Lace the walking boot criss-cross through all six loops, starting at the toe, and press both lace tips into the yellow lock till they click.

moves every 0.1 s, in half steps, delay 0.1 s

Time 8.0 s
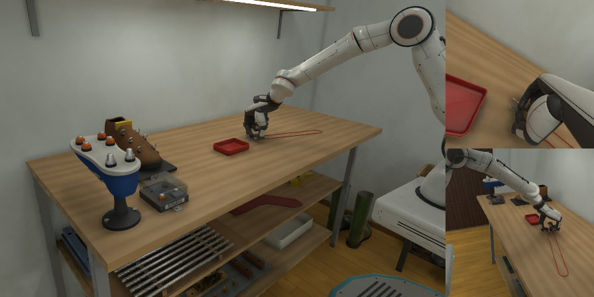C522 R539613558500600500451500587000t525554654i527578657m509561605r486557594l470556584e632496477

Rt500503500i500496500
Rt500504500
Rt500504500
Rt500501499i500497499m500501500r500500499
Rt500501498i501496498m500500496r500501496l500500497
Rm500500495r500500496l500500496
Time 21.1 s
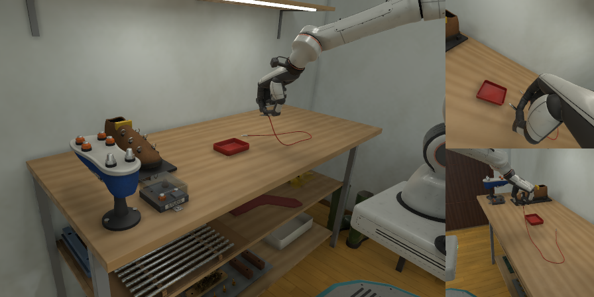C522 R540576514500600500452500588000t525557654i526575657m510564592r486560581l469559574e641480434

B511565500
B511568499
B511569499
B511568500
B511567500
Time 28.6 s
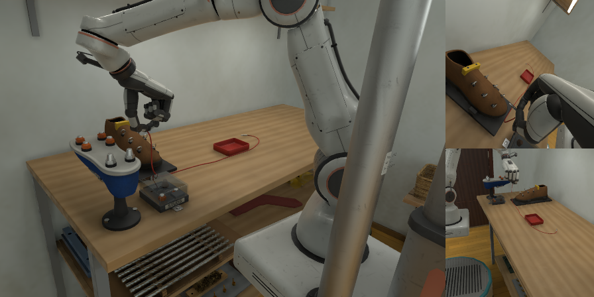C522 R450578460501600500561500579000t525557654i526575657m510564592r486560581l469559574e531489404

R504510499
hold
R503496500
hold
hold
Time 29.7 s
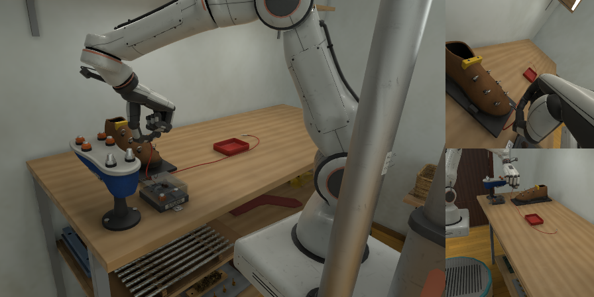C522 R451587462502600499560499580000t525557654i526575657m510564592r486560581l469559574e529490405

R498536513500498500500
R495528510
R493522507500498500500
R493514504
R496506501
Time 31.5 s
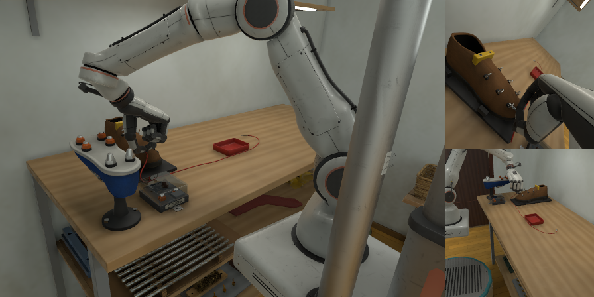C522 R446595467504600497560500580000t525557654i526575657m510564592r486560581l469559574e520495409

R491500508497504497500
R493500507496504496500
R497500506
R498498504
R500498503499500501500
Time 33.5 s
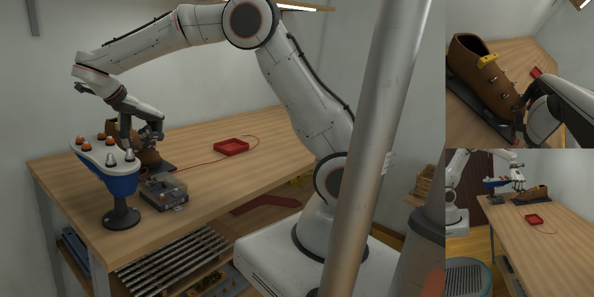C522 R443595468507600494563500578003t524549655i526584656m509562604r486557594l470557583e516499411

hold
hold
Rm500500501l501500500
hold
hold
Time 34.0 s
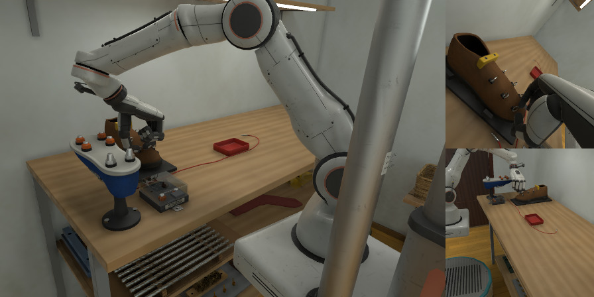C522 R443595469507600494562500578003t524549655i526584656m509562605r486557594l470556584e516499411

hold
hold
hold
hold
hold
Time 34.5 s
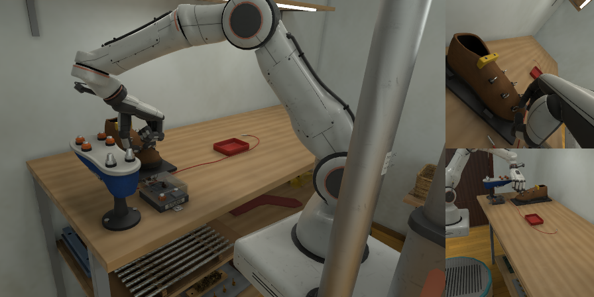C522 R443595469507600494562500578003t524549655i526584656m509562605r486557594l470556584e516499411

hold
hold
hold
hold
hold
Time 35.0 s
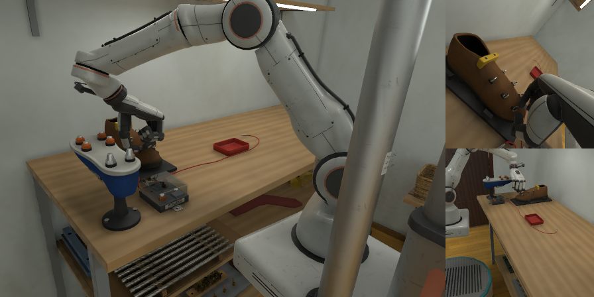C522 R443595469507600494562500578003t524549655i526584656m509562605r486557594l470556584e516499411

hold
hold
hold
hold
hold
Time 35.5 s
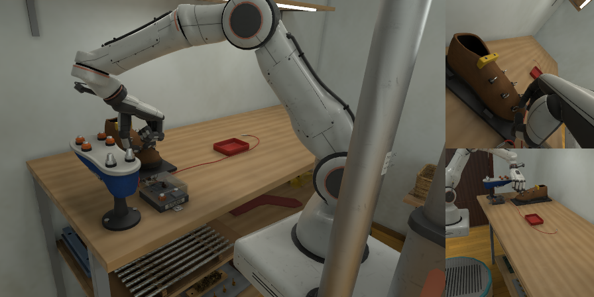C522 R443595469507600494562500578003t524549655i526584656m509562605r486557594l470556584e516499411

hold
hold
hold
hold
hold
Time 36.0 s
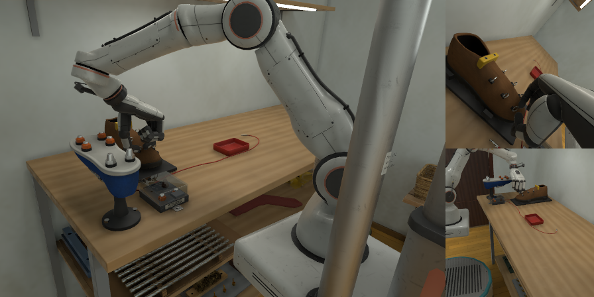C522 R443595469507600494562500578003t524549655i526584656m509562605r486557594l470556584e516499411

hold
hold
hold
hold
hold
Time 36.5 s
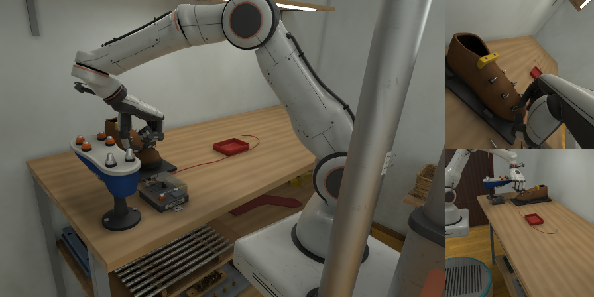C522 R443595469507600494562500578003t524549655i526584656m509562605r486557594l470556584e516499411

hold
hold
hold
hold
hold
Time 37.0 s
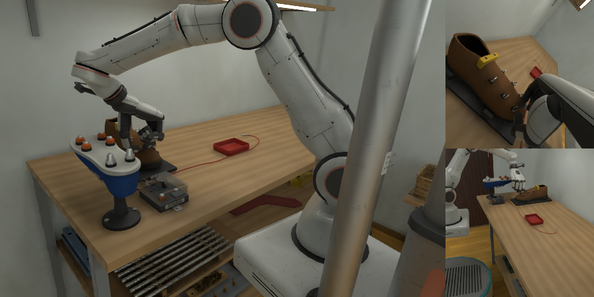C522 R443595469507600494562500578003t524549655i526584656m509562605r486557594l470556584e516499411

hold
hold
hold
hold
hold
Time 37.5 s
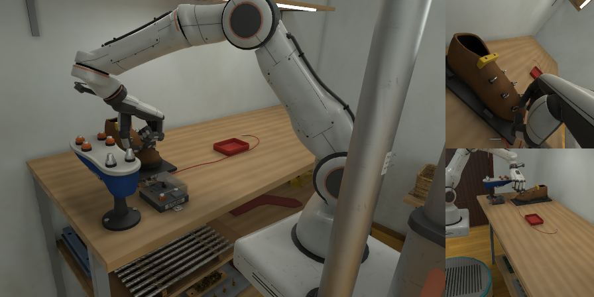C522 R443595469507600494562500578003t524549655i526584656m509562605r486557594l470556584e516499411

hold
hold
hold
hold
hold
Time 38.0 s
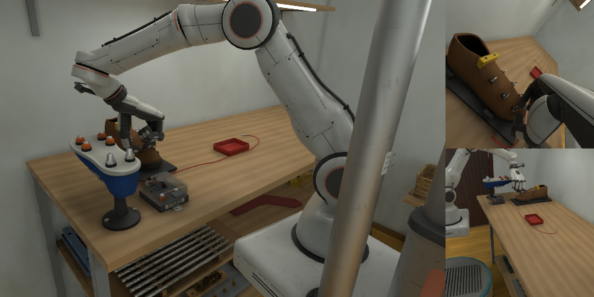C522 R443595469507600494562500578003t524549655i526584656m509562605r486557594l470556584e516499411

hold
hold
hold
hold
R506494497t500497500i499504500
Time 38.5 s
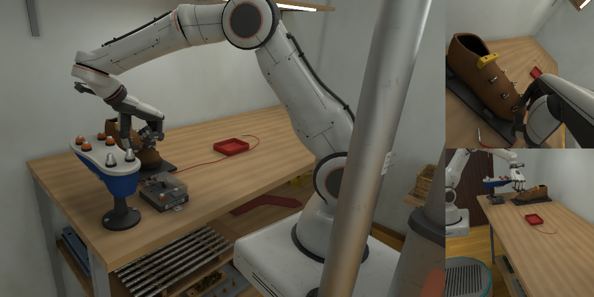C522 R443595469507600494562500578003t524549655i526584656m509562605r486557594l470556584e516499411

R512488495499498501500t500495500i499506500
R520480492496490501500
R530474492493480501500
R543472494487464504500
R554474500484448506500
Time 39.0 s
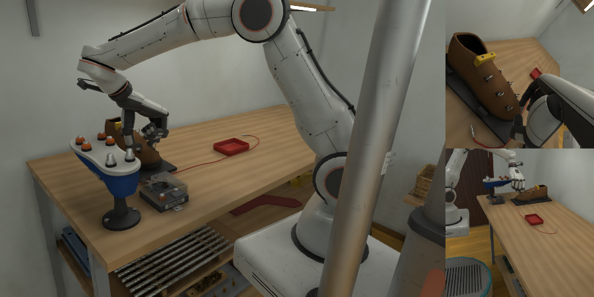C522 R448591467507599490553504585011t524544655i525590656m509562606r486557594l470556584e526492409

R563478504485438511500
R565484506487436512500
R568496509492434512500
R569510513496434514500
R570528518503434516500
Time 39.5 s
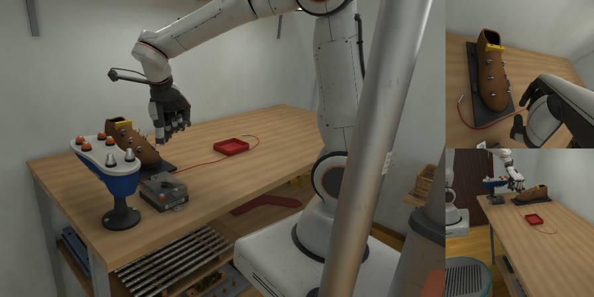C522 R465589468507598482495518598011t524544655i525590656m509562606r486557594l470556584e555481401

R567540523511438515500
R566544522515446513500
R561542520518454514500
R549532515518466511500
R531518510514480506500
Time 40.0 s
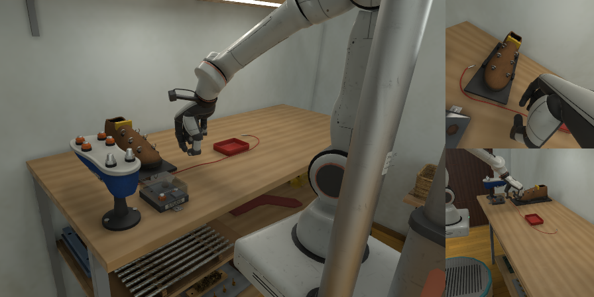C522 R481600474503600495444506583011t524544655i525590656m509562606r486557594l470556584e569480393

R517510506
R508504503503498500500
hold
hold
R500498500
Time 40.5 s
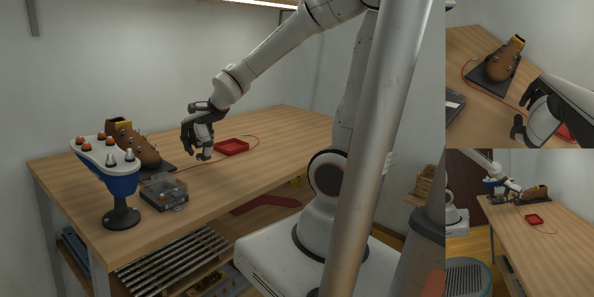C522 R484601475501600500438500579011t524544655i525590656m509562606r486557594l470556584e570480391

hold
R500500500
R499500499
hold
R500500500
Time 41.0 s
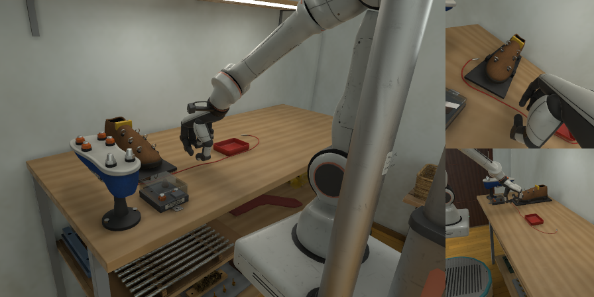C522 R484601475501600500439501579011t524544655i525590656m509562606r486557594l470556584e570480392

hold
hold
R498506504499498501500
R494516511499496501500
R486528518500494500500
